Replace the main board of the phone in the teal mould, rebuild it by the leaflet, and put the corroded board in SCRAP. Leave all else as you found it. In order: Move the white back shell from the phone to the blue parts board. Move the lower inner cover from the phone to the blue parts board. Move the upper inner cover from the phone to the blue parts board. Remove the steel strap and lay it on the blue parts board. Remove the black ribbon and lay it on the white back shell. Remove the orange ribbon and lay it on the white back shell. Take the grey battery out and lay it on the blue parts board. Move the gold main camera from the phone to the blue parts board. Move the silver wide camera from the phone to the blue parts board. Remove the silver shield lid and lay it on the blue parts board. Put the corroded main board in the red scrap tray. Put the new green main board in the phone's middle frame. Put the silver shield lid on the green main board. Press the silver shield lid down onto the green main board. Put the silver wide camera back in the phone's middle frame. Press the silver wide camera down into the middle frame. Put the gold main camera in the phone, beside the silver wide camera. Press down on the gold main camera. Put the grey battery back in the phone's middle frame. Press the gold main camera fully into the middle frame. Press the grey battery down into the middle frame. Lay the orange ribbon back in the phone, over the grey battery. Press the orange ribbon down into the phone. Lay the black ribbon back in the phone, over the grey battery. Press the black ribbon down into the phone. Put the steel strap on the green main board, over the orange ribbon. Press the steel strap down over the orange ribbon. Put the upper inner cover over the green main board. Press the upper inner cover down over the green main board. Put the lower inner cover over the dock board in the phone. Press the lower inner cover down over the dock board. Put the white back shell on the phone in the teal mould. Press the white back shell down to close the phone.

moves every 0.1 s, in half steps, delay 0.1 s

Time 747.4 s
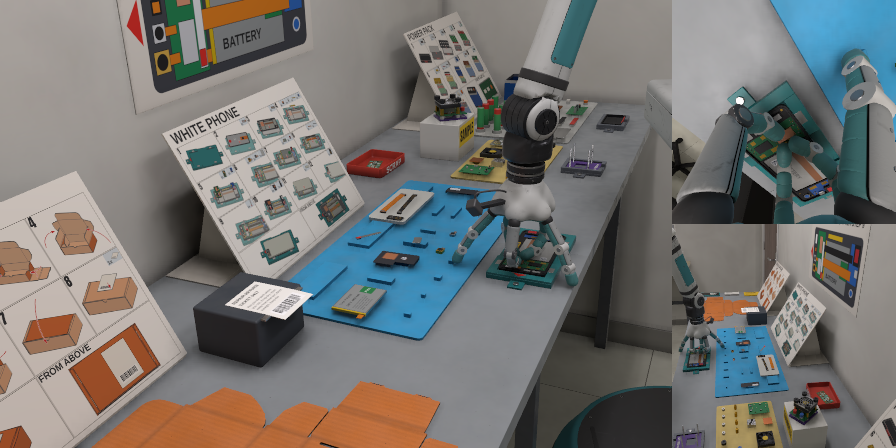C523 R569645531496600500546502589011t500487632i595469642m508511632r492511632l405469642e615492549

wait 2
Rt500502499m499498499r500499500
Rt500500501m500499500r500499500
Rt500499500m500501500r500501500
Rm501501500r499501500
Rt500498500m501502500r499502500
Rt500498500m502502500
Rt500497500m502503500r498502500
hold
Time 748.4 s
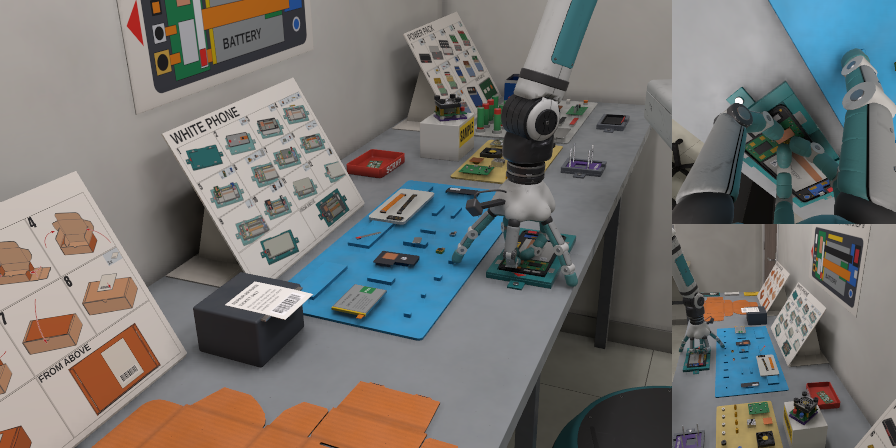C523 R569645531496600500546502589014t500485633i595469642m508513632r491513632l405469642e615492549

Rr499501500
Rt500499500
R501496502
R501490502
R502480501i505499497l495498497
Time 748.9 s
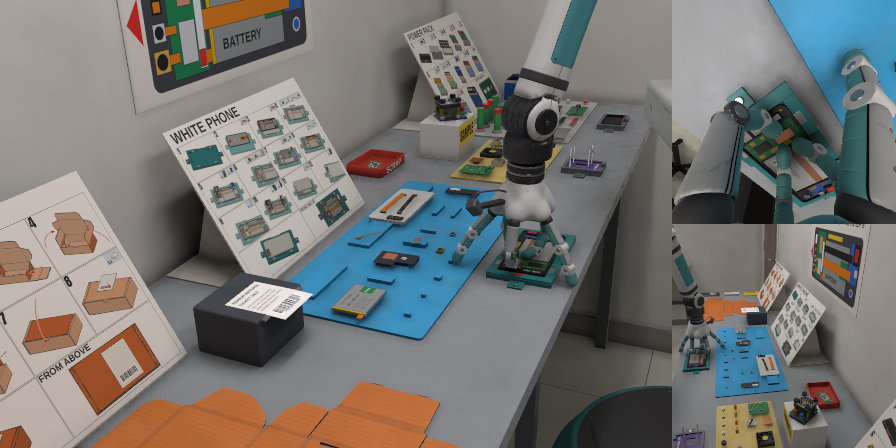C523 R569645531496600500546502589019t500483633i595469642m510515632r490514632l405469642e615491550

R502470501i511496493l489496493
R496458505500494500500i513496491l488496492
R486446513500480500500i511496491l490497492
R471452521500462500500i505498495r499501501l494498495
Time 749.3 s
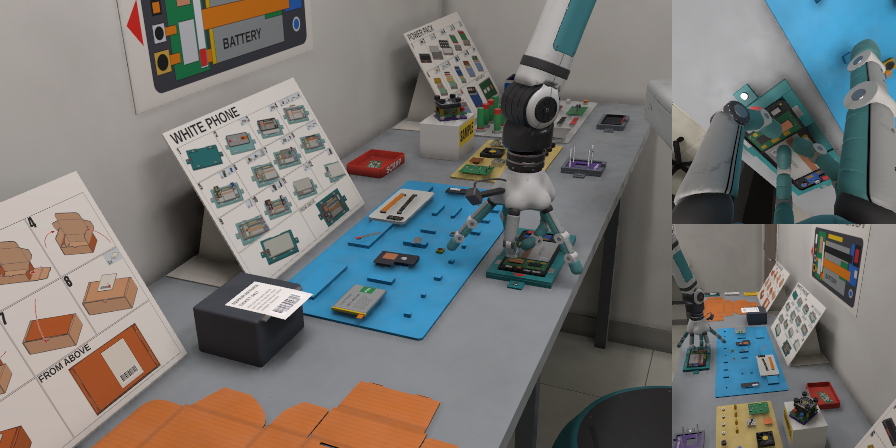C523 R569639531496600500545502589019t500483633i605466636m510515633r490514632l396466637e619488551

R458474529502444499500i504499497
R448492535502434499500i502499498l494498494
R446500536502430499500i504499497l496499496
R448500537502428499500i504499496l497499497
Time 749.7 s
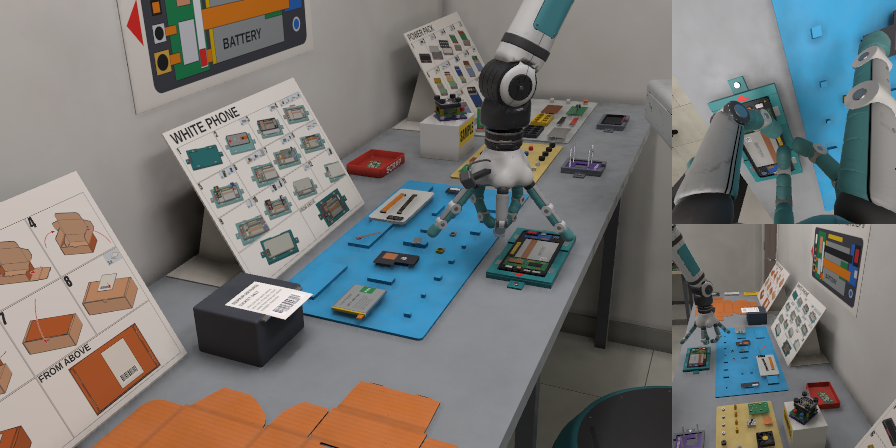C523 R560632537497600499508501600019t500483633i609465633m510515633r489514633l390464632e619487556

R448498537502428501500l496499496
R448498537502430501500i503499497l496499496
R448498537502430501500i502499498
R448498537502430499500l497499498
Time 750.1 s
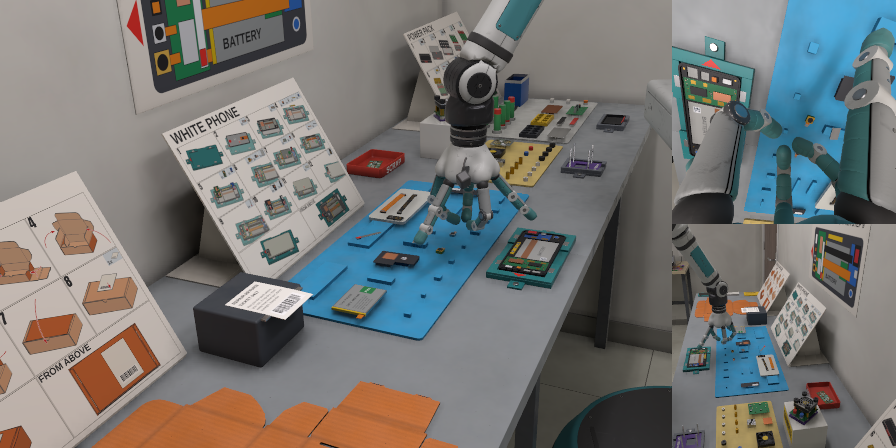C523 R548633544498600499455500589020t500483633i610465632m510515633r489515633l390464632e612491559

R448498537502430499500i503499497
R451498534500432500500l497499497
R453498532500436500500l498499498
R463500529500448500500l499500499
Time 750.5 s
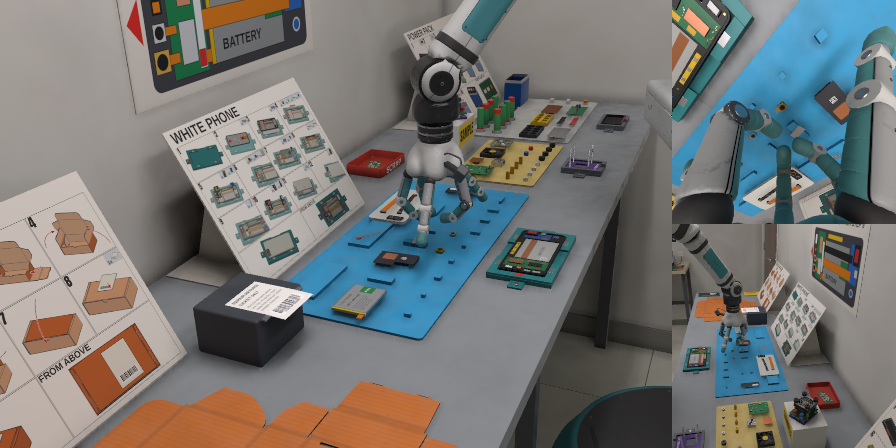C523 R536633552500600499416500554020t500483633i611464631m510515633r489515633l388464630e606496563

R473504521500462500500
R484506512502476501500
hold
hold
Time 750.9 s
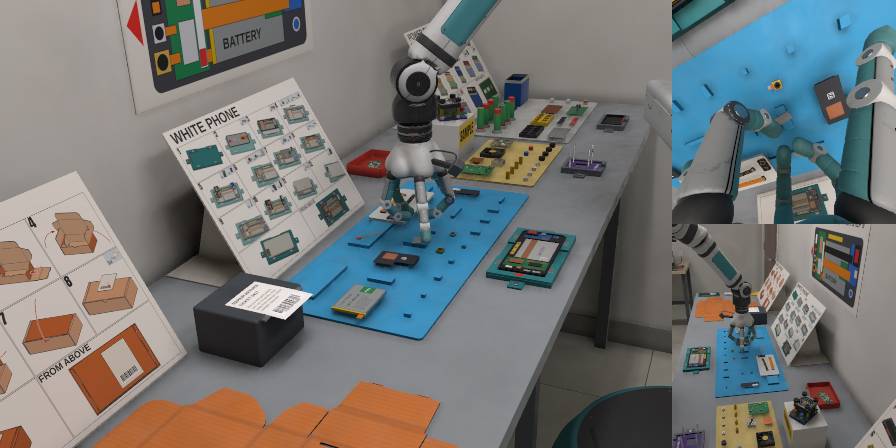C523 R529634557500600500403500526020t500483633i611464631m510515633r489515633l387464629e602500565

hold
hold
hold
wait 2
R503514503
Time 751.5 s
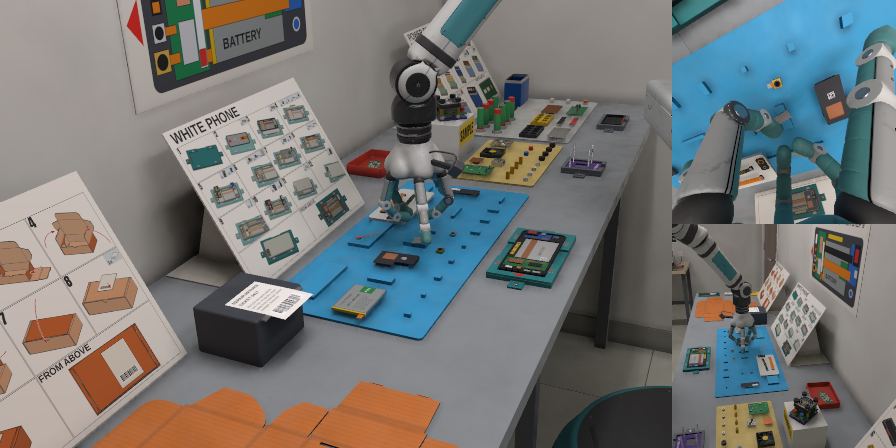C523 R529634557500600500403500525020t500483633i611464631m510515633r489515633l387464629e602500564

R503530503
R503538503
R504536501
R502528501
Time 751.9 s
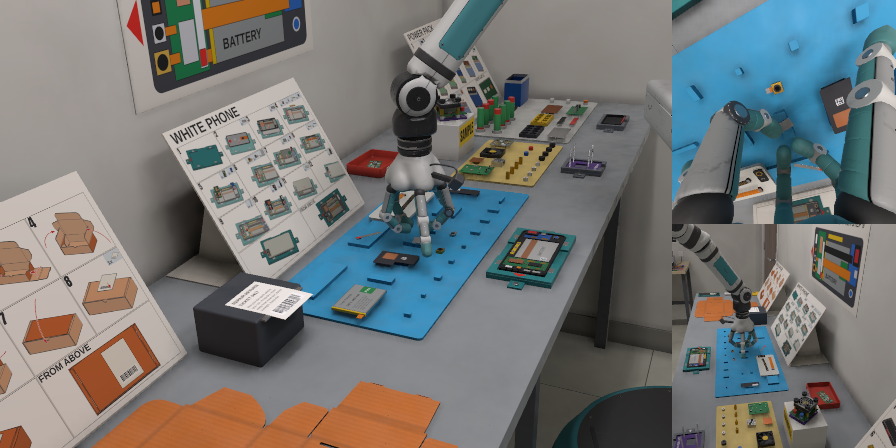C523 R529641557500600500403500526020t500483633i611464631m510515633r489515633l387464629e599503564

R502518501
R501510502
R501506502
R502502501498502499500
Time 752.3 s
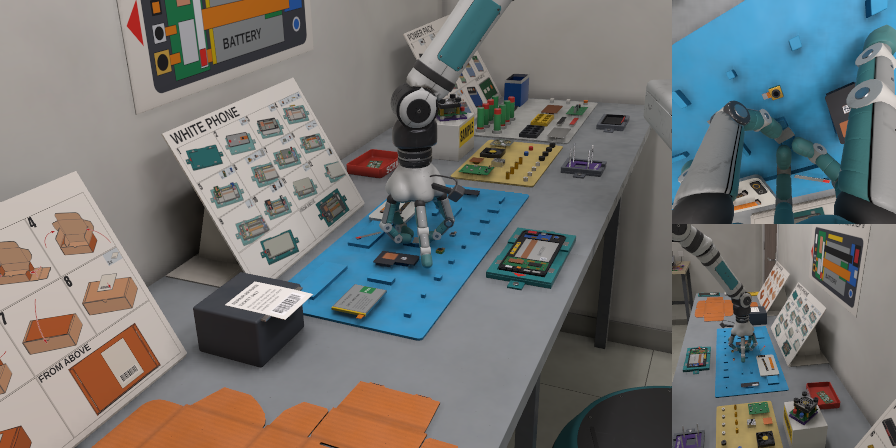C523 R529645557500600500403500526020t500483633i611464631m510515633r489515633l387464629e597506564

hold
R503498503500500500500
hold
Rt500502500m500498500r501498500
Rt500505500m498496500r503496500
Rr503496500
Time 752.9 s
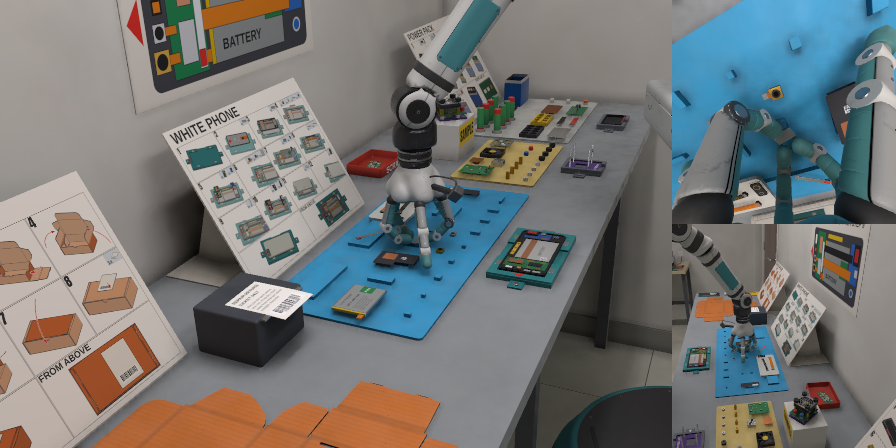C523 R529645557500600500403500526019t500483633i611464631m510515633r489514633l387464629e597506564

Rt500505500m497496500r503496500
R502500501t500501499m499499499r501499499
Rt500503497i500500499m498498497r502498497l503501503
Ri497501502r502497497l505501505
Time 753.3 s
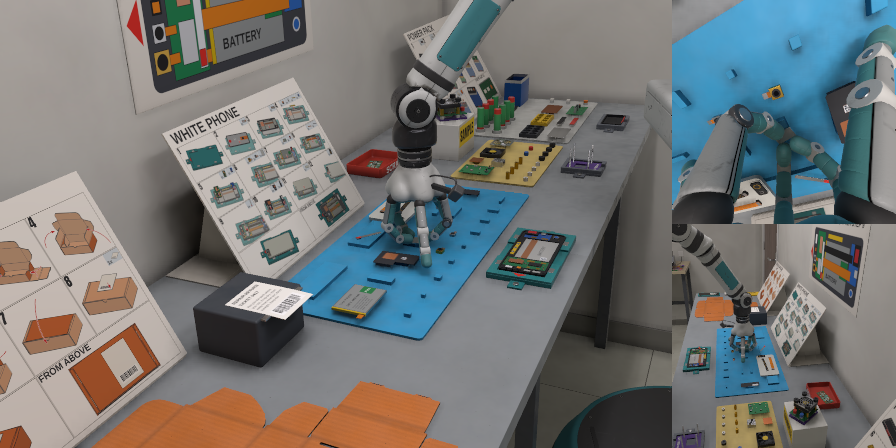C523 R529645557500600500403500526013t500486634i611464631m509512634r491512634l387464629e597506564

R502498501i496501503l506502505
R502496501i497501502m499498498l506502505
R502496501l505502504
R502494501i501500499l506502505
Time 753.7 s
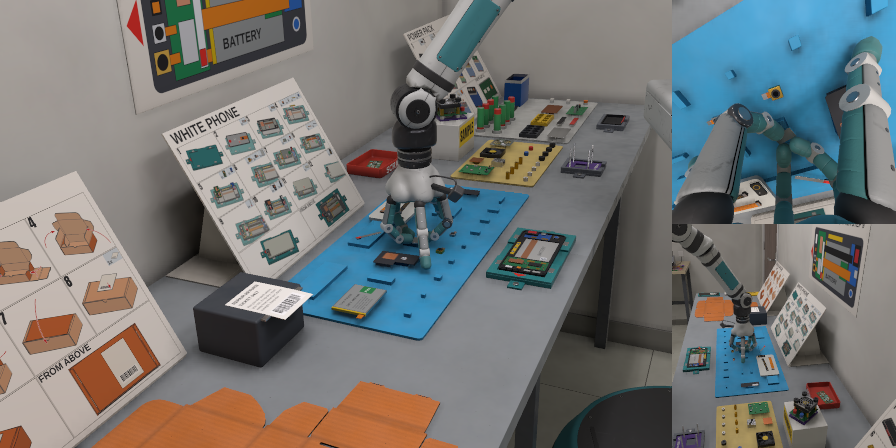C523 R529645557500600500403500526013t500486632i603466637m508512632r491512633l393465634e597506564

hold
R503492503
R503488503m500498499l501500500
R502484501
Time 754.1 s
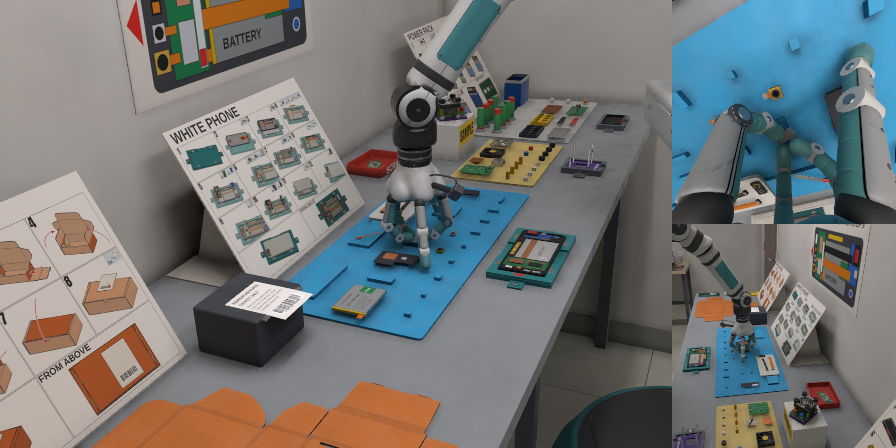C523 R529644557500600500403500526013t500486632i600468640m508512632r491512633l398467639e597505564

R502474501
R504464499500496500500l503501501
R522454488500482500500
R543452473500466500500
